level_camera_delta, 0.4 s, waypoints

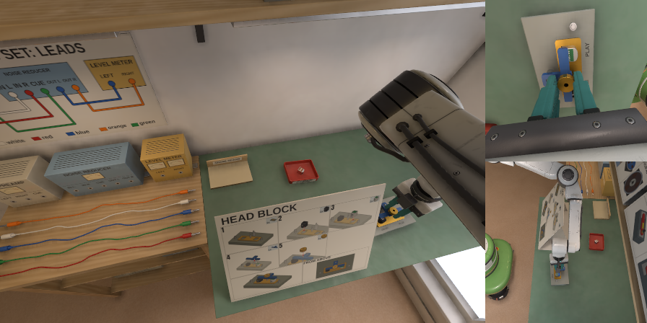R 501 610 253, 0 100 0, 37 0 -93, 25. Base. Camera 679, 0 80 60, 100 0 0

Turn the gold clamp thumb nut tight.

R500500499499500500515 B500500500
